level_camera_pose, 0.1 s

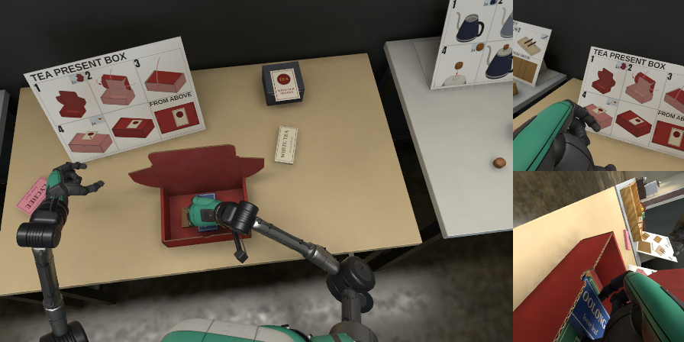R -146 1048 329, -6 86 51, -99 1 -13, 36, tips 15 11 124, 15 81 126, 6 45 63, -10 43 56, -22 42 51. L -421 898 373, 47 70 53, 73 2 -68, 33, tips 15 -13 125, 15 -80 125, 6 -43 74, -10 -40 66, -21 -39 60. Base. Camera 1898, 0 92 39, 100 0 0
R464762332494586551401501487036t500500500i500500500m500500500r500500500l500500500 L395725343547570553573502432033t500500500i500500500m500500500r500500500l500500500 B500500500

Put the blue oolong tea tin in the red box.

R464762332494586551401501487039t500498500i499502500r500499500 L395725343547570553573502432034i500501500l501500500
